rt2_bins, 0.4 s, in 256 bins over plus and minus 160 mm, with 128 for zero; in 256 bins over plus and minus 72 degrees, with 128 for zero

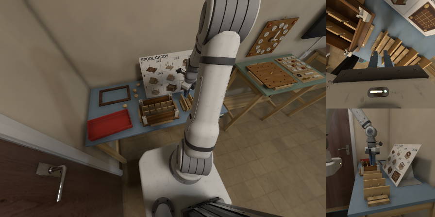R 470 -160 128, -1 0 -100, 60 -80 0, 17. Base. Camera -8 132 738, 54 -15 -83, -26 -97 0

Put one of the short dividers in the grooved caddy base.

0 126 79 130 128 128 100 217 128 128 128
